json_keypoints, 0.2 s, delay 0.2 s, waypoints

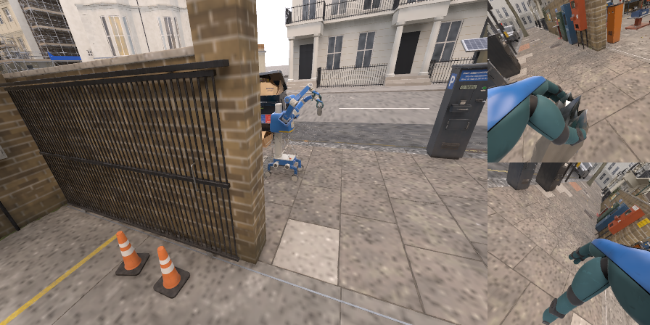R 496 -128 538, 0 0 -100, 100 0 0, 96, tips 15 -12 123, 21 106 124, 4 106 125. L 502 192 373, 0 -44 -90, -100 0 0, 52, tips 15 -14 125, 21 -78 125, 4 -83 126. Base. Camera 957 -3252 1051, -44 79 -43, 89 45 -8
{"right": {"points": [496.2, -128.0, 657.6, 437.7, -127.9, 537.9, 553.7, -127.9, 537.4], "thumb": [15.1, -12.0, 123.1], "index": [21.2, 105.6, 124.3], "middle": [4.1, 106.3, 125.3]}, "left": {"points": [502.0, 244.3, 480.4, 466.2, 191.4, 372.7, 537.7, 191.7, 372.6], "thumb": [15.3, -13.7, 124.5], "index": [20.8, -77.9, 125.4], "middle": [3.8, -82.6, 125.9]}, "base": [0.0, 0.0, 0.000]}

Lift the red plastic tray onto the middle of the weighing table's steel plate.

{"right": {"points": [493.9, -127.1, 658.6, 435.8, -127.2, 538.6, 551.8, -127.2, 538.5], "thumb": [15.0, -12.0, 123.1]}, "left": {"points": [500.4, 245.6, 481.0, 471.7, 192.0, 373.6, 529.0, 192.3, 373.4], "thumb": [16.2, -29.9, 122.5], "index": [21.0, -67.6, 124.4], "middle": [4.0, -76.5, 124.3]}, "base": [21.5, -83.5, -0.069]}
